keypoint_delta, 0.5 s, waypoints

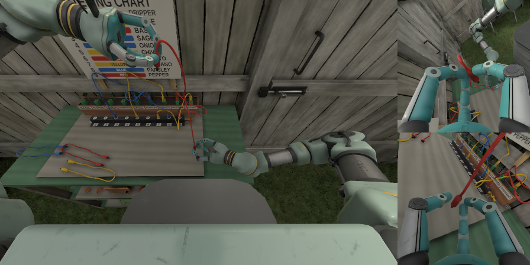R -3 537 326, -79 30 53, 57 4 82, 17, tips 0 -34 146, 8 4 147, -7 3 146. L -87 138 332, 94 35 -3, -4 3 -100, 8, tips 0 25 131, 5 1 132, -5 1 132. Base. Head 0 53. Camera 632, 0 80 60, 100 0 0

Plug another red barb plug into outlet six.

R494502502509500513491499486t500504500i496498499m503499501 L500500500500500491501499509t500492496i481507483m519507484 B500500500 E500500
